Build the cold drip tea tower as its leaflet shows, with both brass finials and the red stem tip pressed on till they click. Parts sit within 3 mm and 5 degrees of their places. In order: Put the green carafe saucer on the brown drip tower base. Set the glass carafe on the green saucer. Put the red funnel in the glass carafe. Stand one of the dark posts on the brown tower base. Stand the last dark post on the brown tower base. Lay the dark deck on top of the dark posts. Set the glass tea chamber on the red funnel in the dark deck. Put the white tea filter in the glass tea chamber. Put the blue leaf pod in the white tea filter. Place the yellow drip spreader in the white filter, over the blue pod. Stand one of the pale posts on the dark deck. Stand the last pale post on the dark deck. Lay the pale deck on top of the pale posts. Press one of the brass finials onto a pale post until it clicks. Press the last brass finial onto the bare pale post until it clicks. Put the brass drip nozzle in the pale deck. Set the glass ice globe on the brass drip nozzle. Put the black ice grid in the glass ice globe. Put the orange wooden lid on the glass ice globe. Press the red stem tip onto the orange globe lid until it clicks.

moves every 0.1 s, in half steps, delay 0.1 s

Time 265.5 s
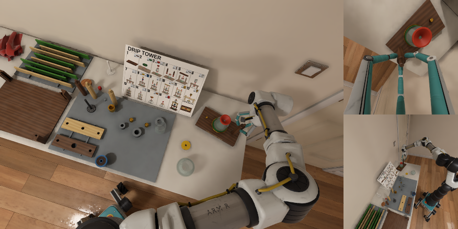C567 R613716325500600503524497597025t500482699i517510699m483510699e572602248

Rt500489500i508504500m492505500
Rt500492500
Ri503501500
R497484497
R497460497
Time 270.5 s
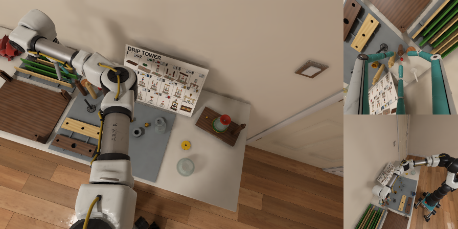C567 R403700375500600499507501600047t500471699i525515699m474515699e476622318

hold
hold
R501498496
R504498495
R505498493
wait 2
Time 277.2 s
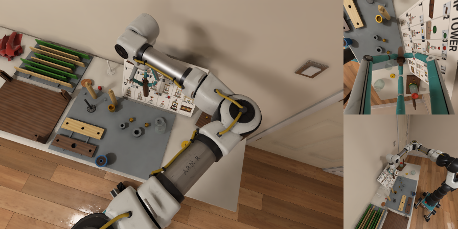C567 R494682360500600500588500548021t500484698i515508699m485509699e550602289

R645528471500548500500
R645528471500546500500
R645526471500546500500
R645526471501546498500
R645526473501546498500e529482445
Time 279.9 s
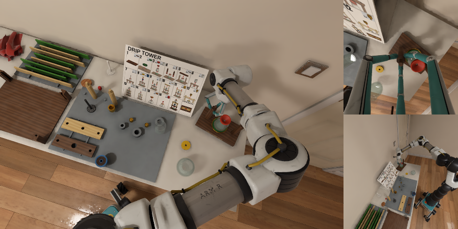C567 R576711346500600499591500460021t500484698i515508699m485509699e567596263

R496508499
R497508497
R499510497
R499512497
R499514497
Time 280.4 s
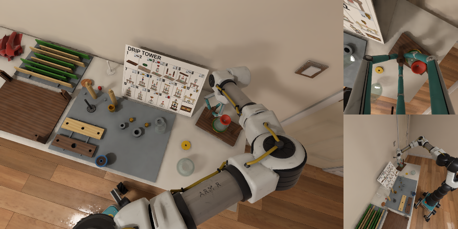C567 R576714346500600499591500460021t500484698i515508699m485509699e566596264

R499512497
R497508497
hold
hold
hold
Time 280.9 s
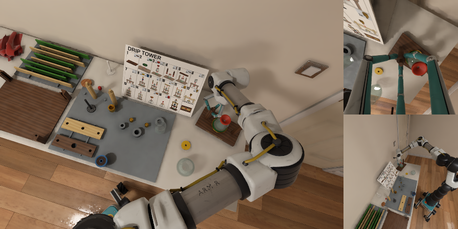C567 R576715346500600500591500460021t500484698i515508698m485508699e566597265

Rt500507498i487495496m512494496
Rt500502500i496498499m504498499
Rt500499500i501500500m499500500
Rt500499500i501501500m499501500
R499500497t500498500i501501500m499501500
Rt500498500i501501500m498501500
Rt500494500i505503500m495503500
Rt500491500i508505500m492505500
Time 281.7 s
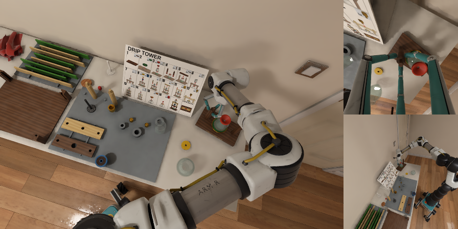C567 R576716346500600500591500460026t500481698i517510699m483510699e566597265

Rt500492501
hold
R497494497t500498501i502501501m498501501
R497474497t500499500e501506498
R499450497e505504491
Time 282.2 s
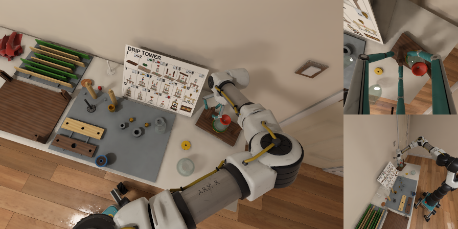C567 R576716346500600500591500460046t500471700i525514699m475515699e566597265

R499420497
R499404497
R497410497
R497426497
R497452497
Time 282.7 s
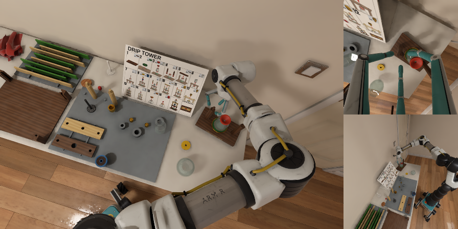C567 R576703346500600500591500460047t500470699i526515700m474515700e568594259

hold
R498488499
R498494499
hold
hold
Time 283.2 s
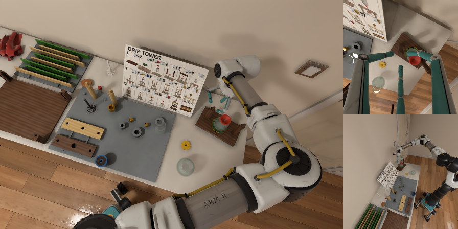C567 R576697346500600500591500460047t500470699i526515700m474515700e568593258

hold
hold
R496498499
hold
R496498500
hold
R496498499
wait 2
B496498500
B485492500
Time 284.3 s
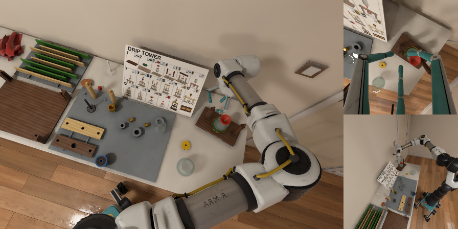C567 R576697346500600500591500460047t500470699i526515700m474515700e568593258

B471484500
B461477499
B457475499
B461478499
B473486499
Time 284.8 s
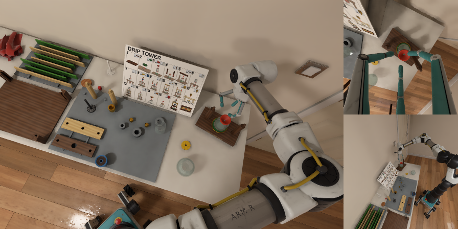C567 R593697341500600499591500459047t500470699i526515700m474515700e584593254

B488495499
hold
hold
hold
hold
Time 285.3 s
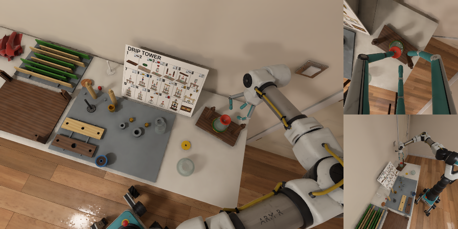C567 R600697338500600500591500459047t500470699i526515700m474515700e593592249

hold
hold
hold
hold
hold
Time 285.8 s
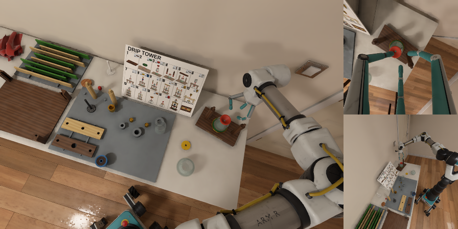C567 R600697339500600499591500459047t500470699i526515700m474515700e592593251

R492496497
R474498495500494500500
R448500491500488500500
R413502487500478500500
R383504482500472500500
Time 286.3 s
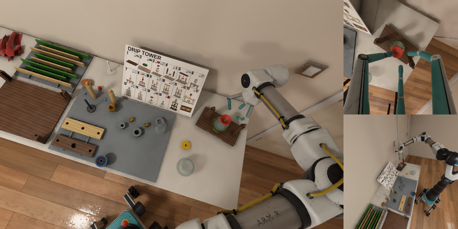C567 R598698338500600499592500461047t500470699i526515700m474515700e592592250

R364508481500468500500
R355510478500466500500e494504517
R351514477500464500500e492508523
R349518476500464500500e489512530
R350520474499464502500e486512538
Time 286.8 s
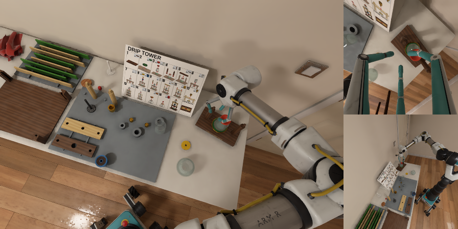C567 R573699335501600500598499481047t500470699i526515700m474515700e592591251

R352524475499464502500e483518545
R352526473499464502500
R352528473499464502500
R353528471500464500500
R353528471500464500500
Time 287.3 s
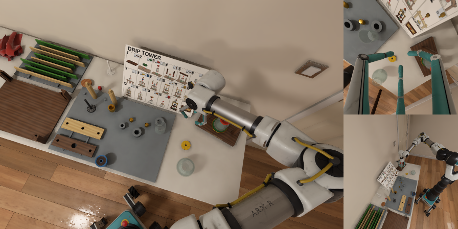C567 R545704330501600499600499505047t500470699i526515700m474515700e589593259

R353528471502464501500
R354528474501464503500
R354526474501464503500
R355526472499464502500
R353528471500464500500
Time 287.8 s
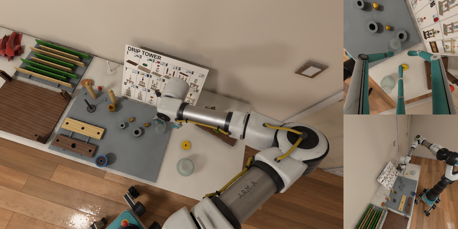C567 R517710326500600500596500529047t500470699i526515700m474515700e581599272

R353528471500464500500
R353528471500466500500
R355528472499466502500
R353528471499464502500
R355528472501464503500e400552569
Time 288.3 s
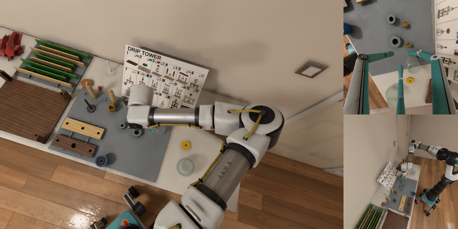C567 R488716321501600500586500551047t500470699i526515700m474515700e567609288

R353526471502464501500e395550565
R355526472502464501500
R355526472502464501500
R355528472500464500500
R355526472500464500500
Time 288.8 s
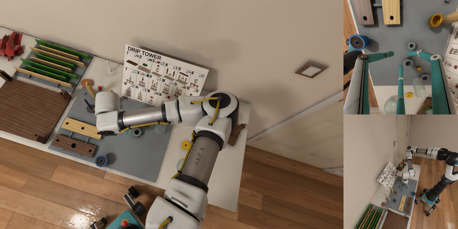C567 R460722316500600500571500570047t500470699i526515700m474515700e545620301

R355526472500464500500
R355526472501464503500e369542524
R355528470501464503500e368536517
R355528470501464503500
R355526472502466501500
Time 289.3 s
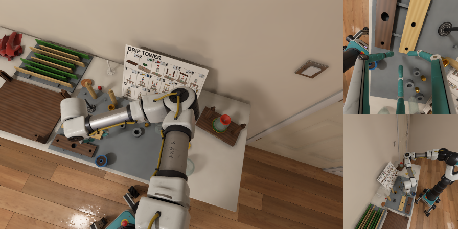C567 R432728311501600499552500585047t500470699i526515700m474515700e519629308

R361526472502466501500
R371524474502468501500
R395518478501474503500
R421512483501480503500e425510489
R453506489
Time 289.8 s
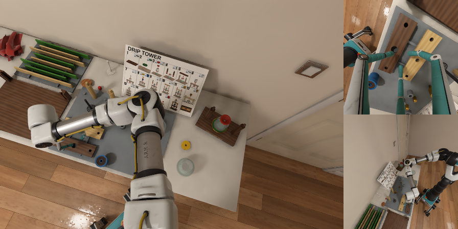C567 R406733307501600500532500595047t500470699i526515700m474515700e494635307

hold
hold
R497498497
R499498497500500500500
hold
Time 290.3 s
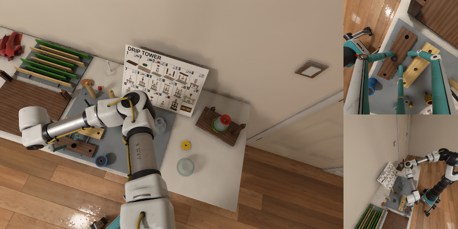C567 R400735306500600500528500596047t500470699i526515700m474515700e488635306

hold
Rt500497500i502501499m498501499
R499502497t500492500i507504499m493504499
R499504497t500487500i511507500m489507500
R500506496t500484500i514508500m486508500
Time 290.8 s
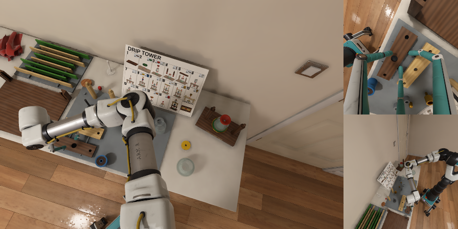C567 R400735306500600500528500596059t500464699i531518699m469518699e488635306

R501504496t500484500i514508500m485508500
R501506496t500484500i515508500m485508500
R501518498i510506500
R501530498
R501538498m499501500
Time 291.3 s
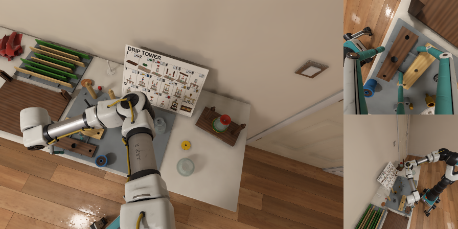C567 R400737306500600500528500596107t500440699i552530699m448530700e488636306

R501538498
R501526498
hold
hold
hold
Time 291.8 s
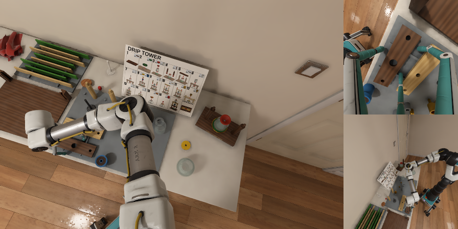C567 R400743306500600500528500596108t500440699i552530699m448530700e487640304

hold
R501498498
hold
R503498499
R503498497
R503498497
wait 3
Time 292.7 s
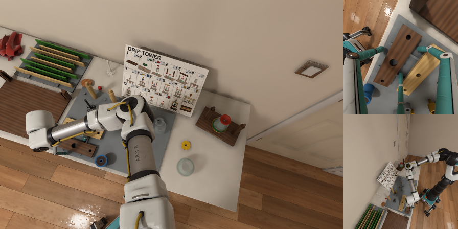C567 R400743306500600500528500596108t500440699i552530699m448530700e487640304

Rt500505500i495497500m504498500
hold
Rt500505500i495497500m504497500
Rt500505500i495497500m504497500
Rt500505500i495497500m504497500
Rt500505500i495497500m504498500
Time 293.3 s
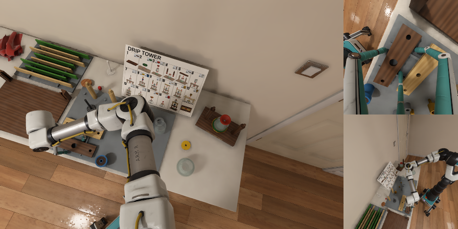C567 R400743306500600500528500596092t500448699i545526699m454526700e487640304

Rt500505500i496497500m504498500
Rt500505500i496497500m504498500
Rt500505500i496498500m504498500
Rt500501500i496498500m504498500
Rt500499500i501500500m504498500
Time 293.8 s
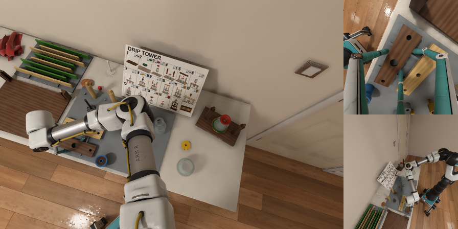C567 R400743306500600500528500596079t500454700i539523699m460523700e487640304

Ri501500500m504497500
Rm504497500
Rm504497500
Ri499500500m500499500
Rt500506499i494496499m505497499
Rt500510499i488493499m510494498
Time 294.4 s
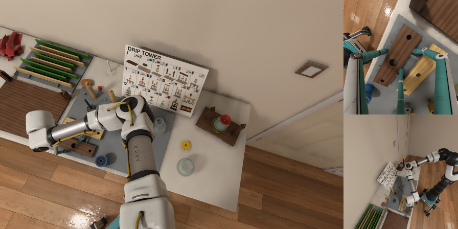C567 R400743306500600500528500596077t500453700i539523699m464521700e487640304

R501486498t500513498i487492498m514491497
R501464498i491492498m509491498
R501434498t500516498i493491498m508489498
R499404497t500514499i496490499m505488499e513454518
R501382498i497490499e516444521
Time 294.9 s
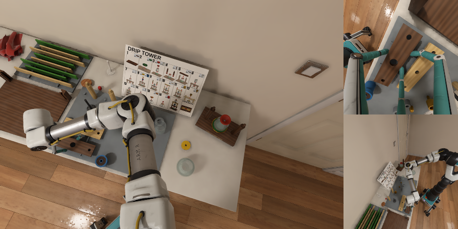C567 R400738306500600500528500596065t500455699i529520698m472520699e488638305

R499366497m504487498e511436521
R501366496e512436519
R501370496i498490499m503488498
R501386498
R501410498
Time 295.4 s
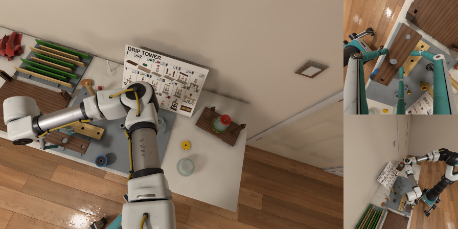C567 R400714306499600500528500596065t500453699i530519698m471519699e491627309

R500438496t500516498i499491499m502488498
hold
Ri500490499
hold
hold
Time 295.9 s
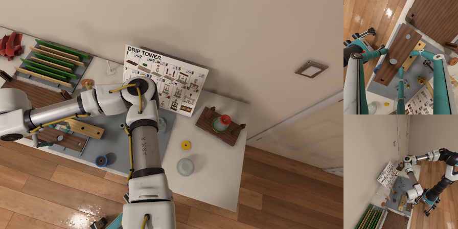C567 R400704306500600500528500596065t500453699i530519698m471518699e492622310

R501496498
hold
R513496500
R537494505500502500500
R569490511
R604488517500504500500
R629486520498504499500
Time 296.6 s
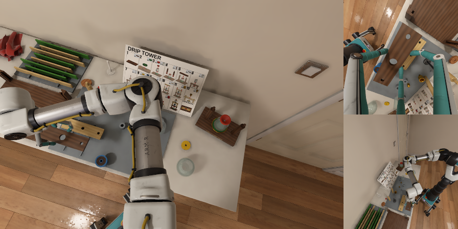C567 R405704307500600500528500596065t500453699i530518698m471518699e496621311

R643486523499506497500e641480495
R647484525e643474487
R648484525501506498500i491494498m510493498e642472478
R649484523e642472469
R649484523499506497500
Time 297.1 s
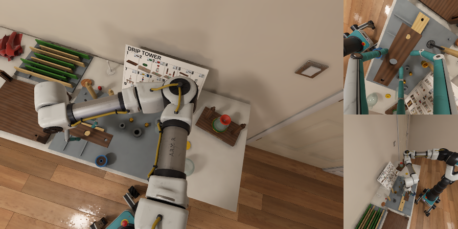C567 R431702312500600500531500595065t500453699i530519698m472519699e522618310

R651484524i494490498m506490498
R648482525499506497500
R650482526i495490499m505488498
R649482523500506500500
R651484524500506500500
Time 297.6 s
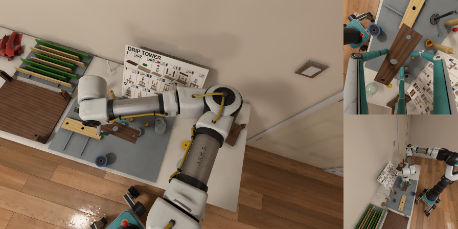C567 R460699317501600500534500594062t500454699i527520698m474520699e549612300

R651484524499506497500i496490498m505489498
R650484526499506497500
R648484525
R648484525501506498500i497489499m504489498
R651484524e580476410
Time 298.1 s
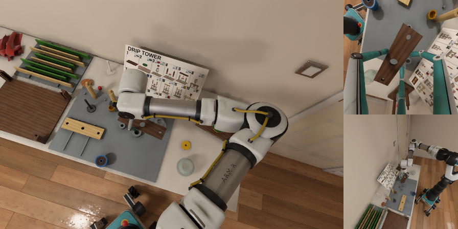C567 R489696323501600499538501593062t500454699i527520698m474519699e570606285

R651482524501506498500e569478412
R650482526e561482416
R651484524499506497500
R649484523
R651484524501506498500i497489498m503488498
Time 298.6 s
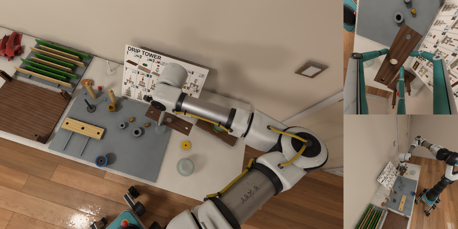C567 R518694328501600499541500591062t500454699i528519699m474519699e584601268

R651484524501506498500
R650484526501506498500e527490444
R648484525501506498500i498490499m502489498
R648488525
R650490526500506500500
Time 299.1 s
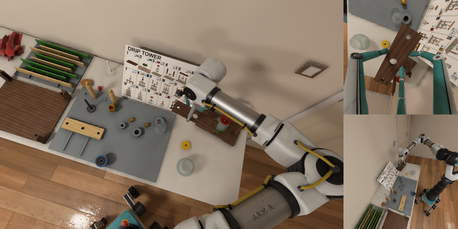C567 R548691333502600499544500590062t500453699i527519698m474519698e591598255

R649498523e508500479
R647510525501506498500i499489499e503506491
R641526522e499514508
R631540521501504498500m501488499
R609548517501504498500
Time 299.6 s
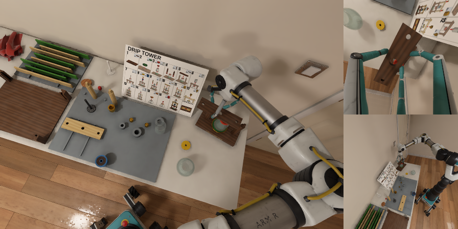C567 R576693339501600499547501588062t500453699i528519698m474519698e593597251

R579548510
R547538505
R523522502
hold
hold
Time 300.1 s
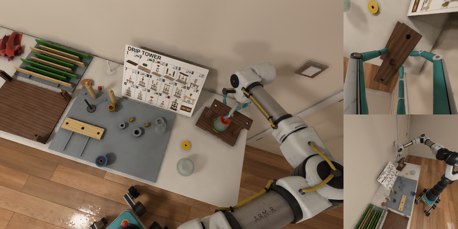C567 R592701341501600498549501587063t500453699i528519698m473518698e592599253

hold
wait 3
R495496496
hold
hold
hold
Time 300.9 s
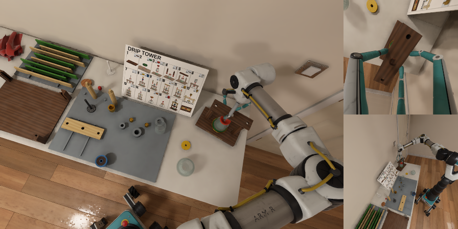C567 R592702341502600499549500587063t500453699i528519698m473518698e592599253

R494502498
R494508498498500499500
R494512498
R494514498499500497500
R497514497
R497512497
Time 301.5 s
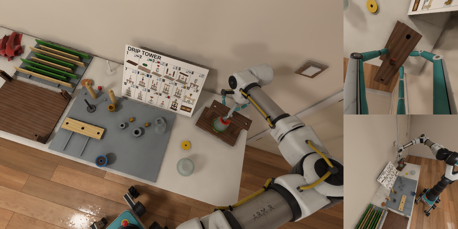C567 R592703341502600498549501587063t500453699i528519698m473518698e591599254

R499510497
R499510497
R499516497
R497524497
R497528497
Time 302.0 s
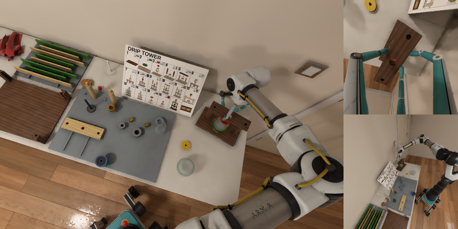C567 R592706341503600498549500587063t500453699i528519698m473518698e591599255

R497526497
hold
hold
R499500497
hold
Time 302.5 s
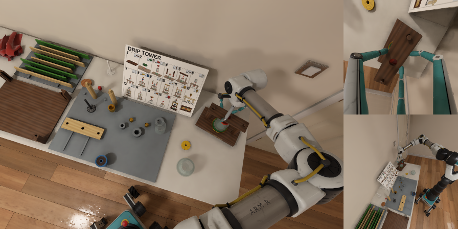C567 R592711341503600498549500587063t500453699i528519698m473518698e590600257

hold
Rt500512499i499493499m502493499
Rt500504500i500497500m500497500
Rt500499500i501500500m499500500
Rt500499500i501501500m498500500
Rt500499500i502501500m498501500
Rt500498500i503501500m497501500
Rt500495500i507503500m493503500
Rt500490500i516507501m483507501
Rt500486500i519509501m480509501
